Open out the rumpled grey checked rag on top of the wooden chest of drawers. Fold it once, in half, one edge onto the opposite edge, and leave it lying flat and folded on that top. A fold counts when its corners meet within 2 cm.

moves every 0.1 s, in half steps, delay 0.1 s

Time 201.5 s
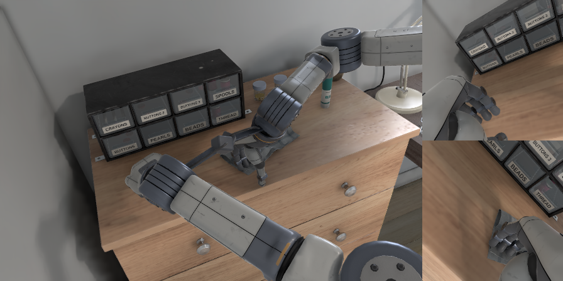C539 R506635387506599490450512586060t515510624i521584625m504584625r487585622l473584611e560584422 L463619361499597525557521421025t515473624i521433625m504432625r487432622l472430609e529582289

R499478501
R497472506499498501500
R490470515497498500500
R484474526496498498500
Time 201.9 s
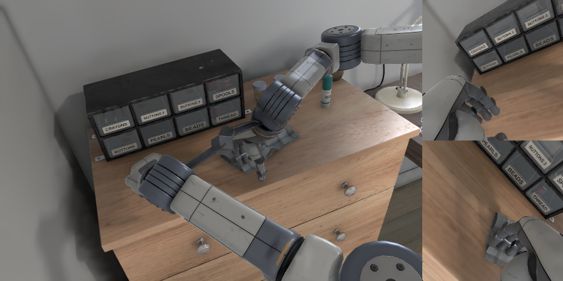C539 R506631387506599489450512586060t515510624i521584625m504584625r487585622l473584611e560582423 L463619361499597525557521421025t515473624i521433625m504432625r487432622l472430609e529582289

R481482532497498497500
R479490533497498497500
R482496525
R490500515
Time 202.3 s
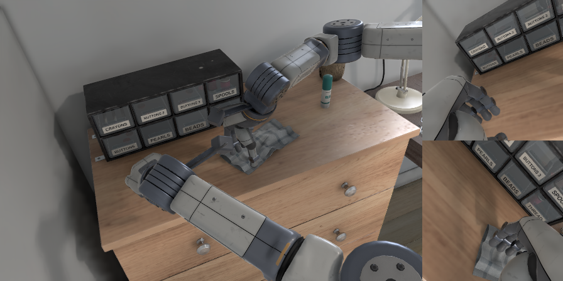C539 R502627393508599487449515584060t515510624i521584625m504584625r487585622l473584611e561580425 L463619361499597525557521421025t515473624i521433625m504432625r487432622l472430609e529582289

R496500507
hold
R500500500
hold
R501498501
R506490503
